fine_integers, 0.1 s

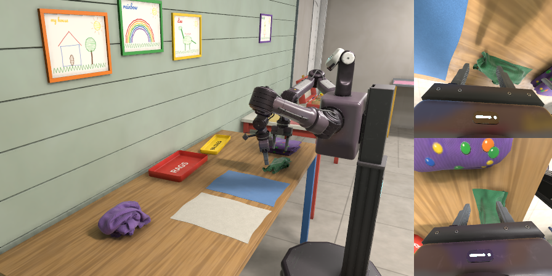R 369 -109 854, 0 17 -98, -100 -7 -1, 60. L 367 101 854, -13 -20 -97, 40 -91 13, 63. Base. Camera -196 1641 1486, 49 -82 -31, -86 -51 0
36852,-10875,85397,-22027,20528,1856,5956,36693,10062,85435,29032,5917,-2463,6265,0,0,0

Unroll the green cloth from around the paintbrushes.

37080,-10820,85249,-22505,20776,1013,5656,37063,10040,85292,29954,4336,-1650,5965,7,14,2
